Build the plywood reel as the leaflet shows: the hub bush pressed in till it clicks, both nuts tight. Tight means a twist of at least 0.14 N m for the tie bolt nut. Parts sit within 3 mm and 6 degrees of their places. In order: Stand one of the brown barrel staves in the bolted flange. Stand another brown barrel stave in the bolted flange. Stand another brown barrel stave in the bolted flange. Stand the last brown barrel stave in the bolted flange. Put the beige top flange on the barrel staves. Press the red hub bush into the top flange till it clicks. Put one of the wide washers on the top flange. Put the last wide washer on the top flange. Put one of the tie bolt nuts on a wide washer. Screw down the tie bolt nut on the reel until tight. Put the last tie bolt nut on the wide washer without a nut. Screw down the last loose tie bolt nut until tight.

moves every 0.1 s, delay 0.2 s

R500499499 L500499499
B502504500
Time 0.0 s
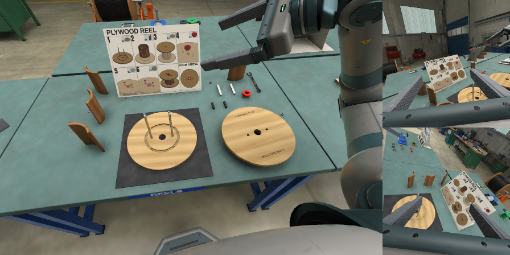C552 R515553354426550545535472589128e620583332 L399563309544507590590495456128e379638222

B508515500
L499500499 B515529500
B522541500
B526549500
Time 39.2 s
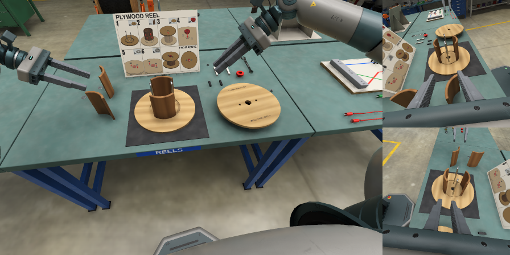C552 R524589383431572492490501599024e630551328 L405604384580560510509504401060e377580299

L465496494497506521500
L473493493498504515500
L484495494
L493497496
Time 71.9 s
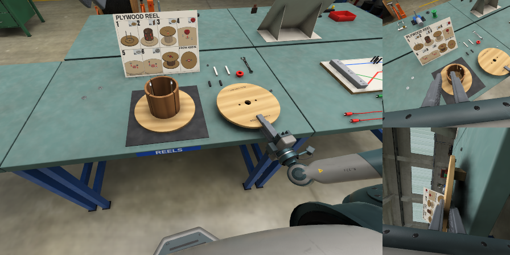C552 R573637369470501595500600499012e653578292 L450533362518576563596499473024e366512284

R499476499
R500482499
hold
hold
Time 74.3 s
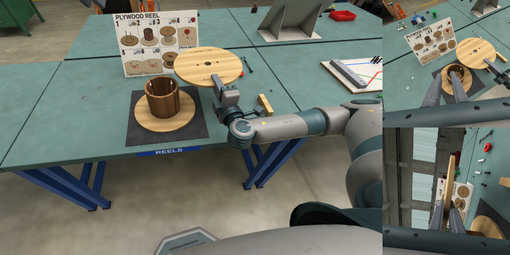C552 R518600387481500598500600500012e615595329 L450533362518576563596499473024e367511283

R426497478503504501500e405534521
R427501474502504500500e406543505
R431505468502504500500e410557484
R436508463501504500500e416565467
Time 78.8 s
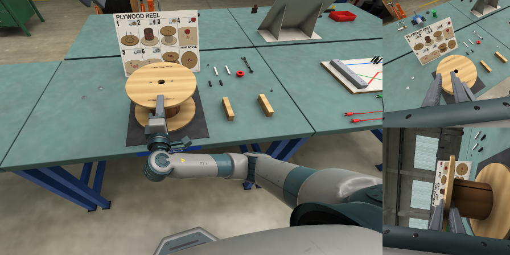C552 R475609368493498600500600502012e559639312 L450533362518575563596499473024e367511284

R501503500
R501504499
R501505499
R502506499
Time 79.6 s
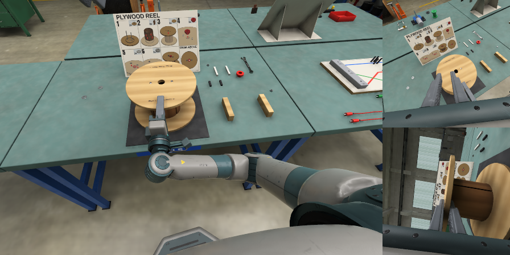C552 R474612369492498600501600502012e559639311 L450533362518575563596499473024e367512284

hold
R501499499500501500524
R501498499
hold
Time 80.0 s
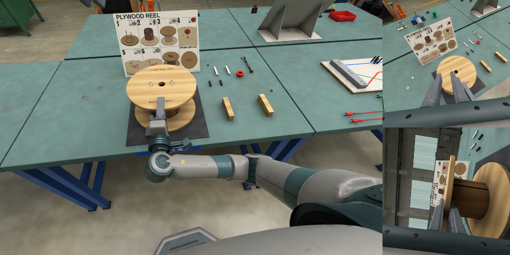C552 R475612369492499600500600501012e559639311 L450533362518575563596499473024e367511284

R501499498
R502499489500500500500
R503499477
R504499462e495517473
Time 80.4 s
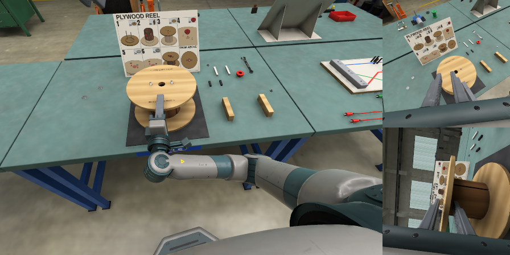C552 R475612369493499600500600501036e559640311 L450533362518575563596499473024e367511284

R504499453e493522463
R504499452e492525455
R504499458e493523455
R503499471e495516466
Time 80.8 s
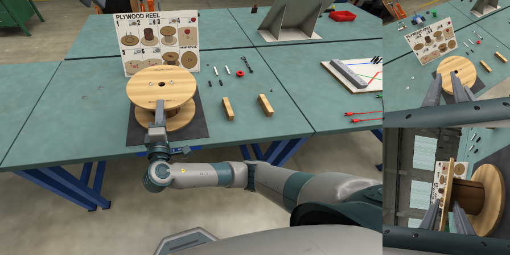C552 R475612358493500600500600500036e557645301 L450533362518575563596499473024e367511284

Re498509480
hold
R502499498
hold
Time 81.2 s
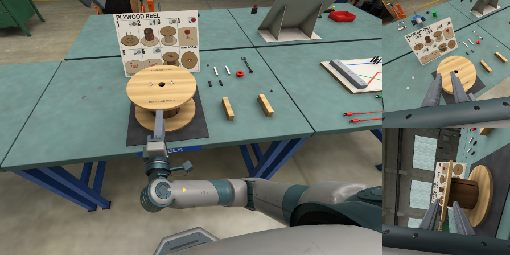C552 R476612349493500600500600500036e556650293 L450533362518575563596499473024e367512284

hold
hold
hold
R499487496505498497500
R497474493511495494500
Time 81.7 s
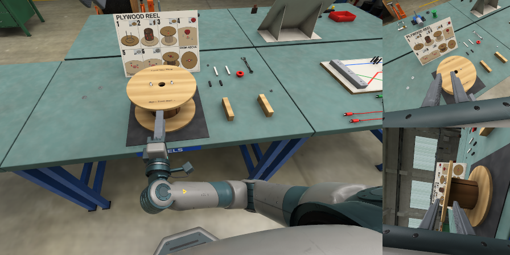C552 R476612349493500600500600500036e556650292 L450533362518575563596499473024e367512284

R495460491516492491500
R495454491519490490500e517486529
R495453493520489489500e521482535
R496455496520489488500e526478538
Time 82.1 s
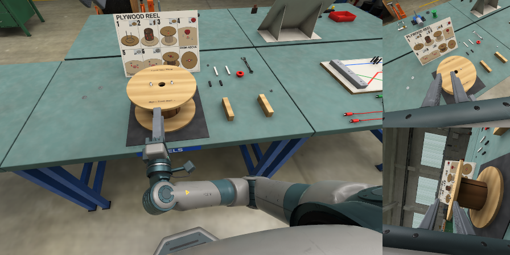C552 R474603347486488598507599514036e558648297 L450533362518575563596499473024e367512284

R497459500520489486500e531474540
R498463504519489485500
R498468508519489484500
R499473512518488484500
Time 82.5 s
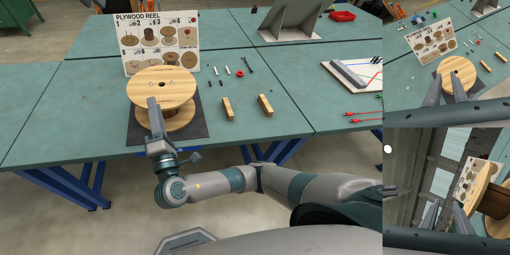C552 R473590347472471591518592535036e567641309 L450533362518575563596499473024e367512284

R500478517517488483500
R501483521515489482500
R503488525514489481500e555447536
R504493529513490480505e556443532 L501499499
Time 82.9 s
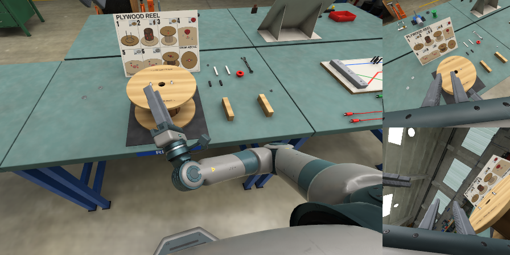C552 R472583351455461581528580554036e581629320 L450533362518575563596499473024e367512284

R506498533513490479500
R509502538511490478500
R513507542510491477500
R517511546509491476505
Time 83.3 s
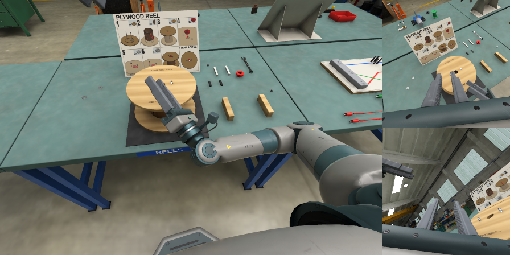C552 R474582361439462570538564567041e598612329 L450533362518575563596499473024e367512284

R521515550507492475500
R525518554506493475500e545443502
R529521557504494475500e539446500
R533523558503495475506e534451498
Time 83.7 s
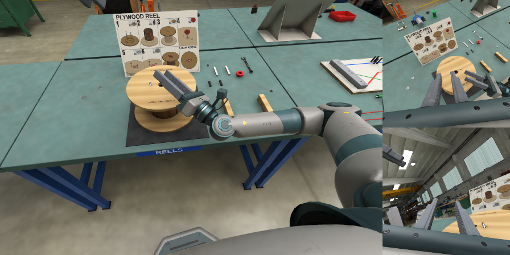C552 R479586376425474561545547576046e614594331 L450533362518575563596499473024e367512284

R537524559502496476500e529457496
R540524559501497476500
R543524558500499477500
R545524557499500478506
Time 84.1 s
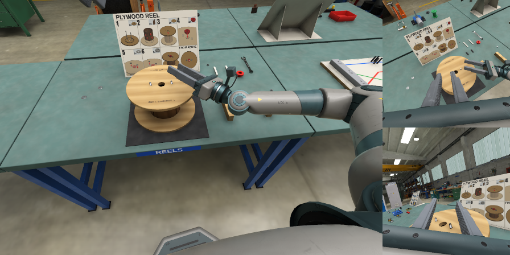C552 R489593394418492556551532580052e624580329 L450533362518575563596499473024e367512284

R547524555498501479500
R549523554497501480500
R551523553497502481500
R553522552496503481500
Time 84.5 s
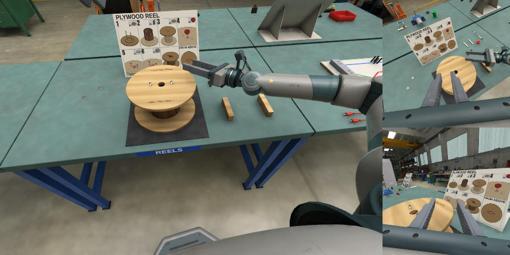C552 R503601412418512556557520579058e628572328 L450533362518575563596499473024e367512283

R554522551495503482500
R556521550495504482500
R558522548494505482500
R559522545493505482508
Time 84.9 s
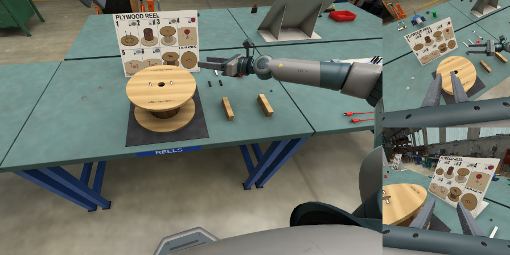C552 R520608428423530557562513577058e628566329 L450533362518575563596499473024e367512283

R561522543492506482500
R563523541492507483500
R565524538491508483500
R567525534490510483500
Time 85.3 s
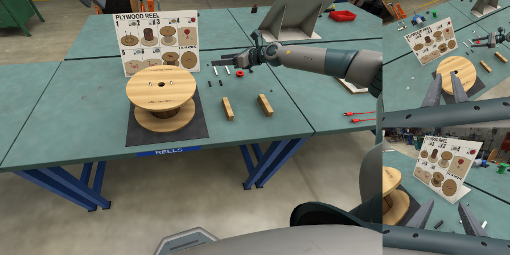C552 R538615442433547558568506573066e626560332 L450533362518575563596499473024e367512283

R568527528488511483500
R567529521487512483500
R561526513487512485500
R550523506488511487500
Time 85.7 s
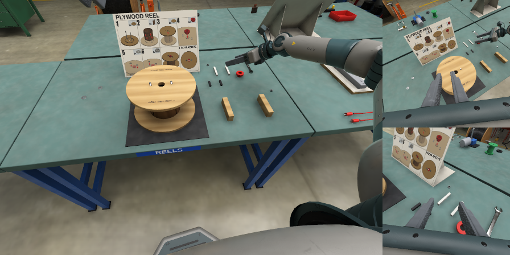C552 R559624451449564557576502565066e622557335 L450533362518576563596499473024e366511283

R534515502492508491500
hold
hold
hold
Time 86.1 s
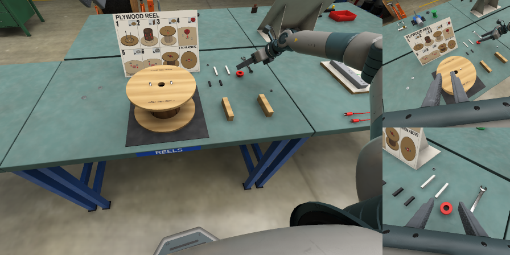C552 R572630453461575554582500558066e619554337 L450533362518576563596499473024e366511283

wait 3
R499498498
R498498497
R497498497
hold
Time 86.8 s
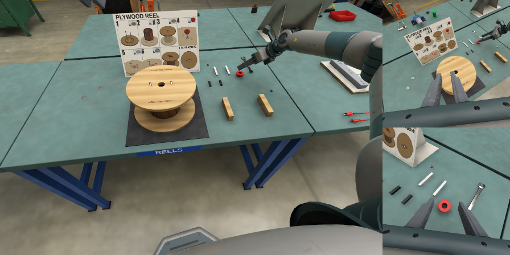C552 R572631453462575554582500557066e619554338 L450533362518576563596499473024e366511283

hold
hold
R496508502
R494518506500500500492
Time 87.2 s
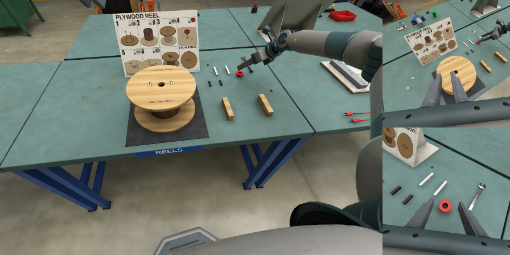C552 R572631453462575554582500557066e619553338 L450533362518576563596499473024e366511283

R493525508
R493525508
R494522507500500500500
R495519505
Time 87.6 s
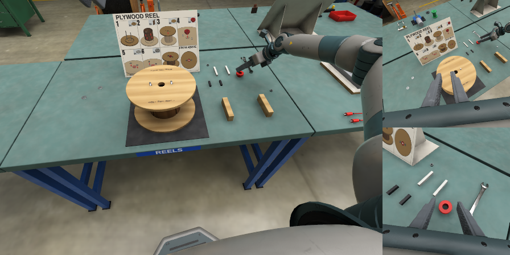C552 R570637455462576554582500557058e615558340 L450533362518576563596499473024e367511283

R496513503
hold
hold
hold
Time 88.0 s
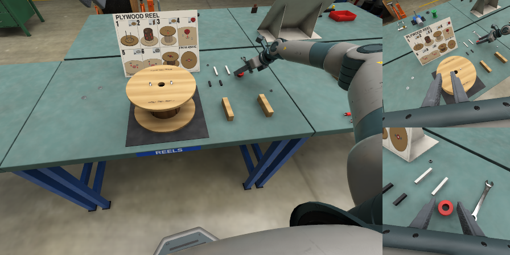C552 R569642457462576553582500558058e611563342 L450533362518576563596499473024e367511283

hold
R499498498500500500460
R499498498500500500460
R499498498500500500460
R499498498500500500490
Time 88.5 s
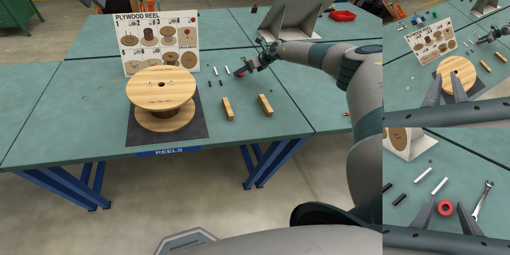C552 R569643457462576553582500557041e611563342 L450533362518576563596499473024e367511283

R499494498500500500490
R499487498500500500490
R499480499
R499475499
R499478499
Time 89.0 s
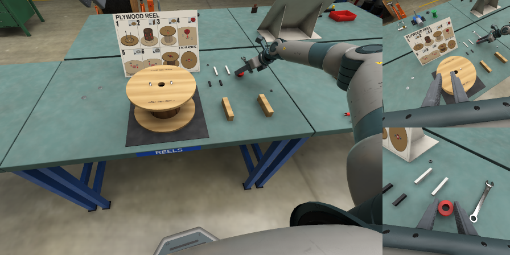C552 R569641457462576553582501557041e612561341 L450533362518576563596499473024e366511283

R500485498
hold
hold
hold
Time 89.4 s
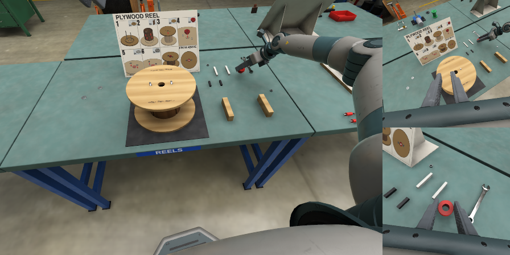C552 R569635457462576553582500558041e613558341 L450533362518576563596499473024e367511283

R491491493500498500500
R481482486501495500500
R468472477501491499500
R457465470500488499500e507475497
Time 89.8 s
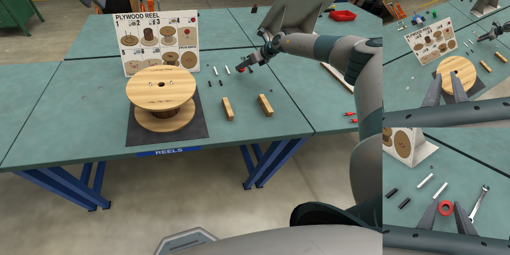C552 R567634456461576553581501559041e614557341 L450533362518576563596499473024e366511283

R449462464500486500500e505473497
R445463461499485500500
R443465460499484500500
R441466459499484500500
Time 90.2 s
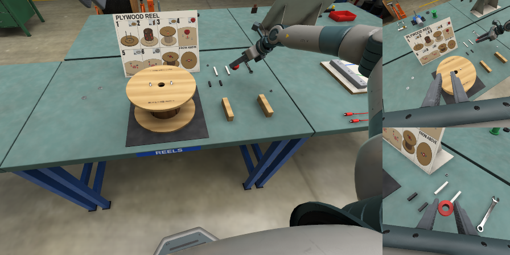C552 R554623447455575548573499569041e617548339 L450533362518575563596499473024e366512283

R440468458500484500500
R440469457500484500500
R440470457500484500500
R440472457500484500500e486485507
